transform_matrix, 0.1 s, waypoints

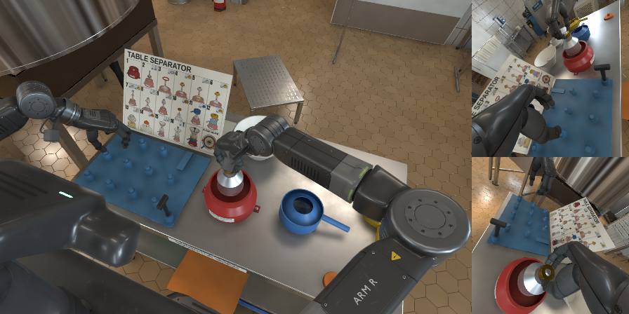R 469 -3 189, 0 0 -100, 38 93 0, 26, tips 14 26 124, 23 67 125, 6 67 124, -10 41 58, -21 40 52. L 398 332 194, 0 0 -100, -71 70 0, 42, tips 15 -18 125, 23 -75 126, 6 -75 125, -10 -40 66, -22 -39 59. Base. Camera 62 -188 810, 56 23 -79, 39 -92 1
right matrix: -0.927 0.375 -0.004 0.469 0.375 0.927 -0.001 -0.003 0.003 -0.002 -1.000 0.189; gripper: 0.026; thumb: 0.014 0.026 0.124; index: 0.023 0.067 0.125; middle: 0.006 0.067 0.124; ring: -0.010 0.041 0.058; little: -0.021 0.040 0.052
left matrix: -0.704 -0.710 0.005 0.398 -0.710 0.704 0.001 0.332 -0.004 -0.003 -1.000 0.194; gripper: 0.042; thumb: 0.015 -0.018 0.125; index: 0.023 -0.075 0.126; middle: 0.006 -0.075 0.125; ring: -0.010 -0.040 0.066; little: -0.022 -0.039 0.059
base: 0.000 0.000 0.000

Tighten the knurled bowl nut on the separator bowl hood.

right matrix: -0.771 0.637 -0.005 0.469 0.637 0.771 -0.001 -0.003 0.003 -0.004 -1.000 0.190; gripper: 0.012; thumb: 0.018 0.044 0.119; index: 0.022 0.057 0.123; middle: 0.006 0.059 0.122; ring: -0.010 0.041 0.057; little: -0.021 0.041 0.052
left matrix: -0.704 -0.710 0.007 0.398 -0.710 0.705 0.002 0.332 -0.006 -0.004 -1.000 0.194; thumb: 0.015 -0.018 0.124; ring: -0.010 -0.041 0.066; little: -0.021 -0.039 0.059
base: 0.000 0.001 0.000
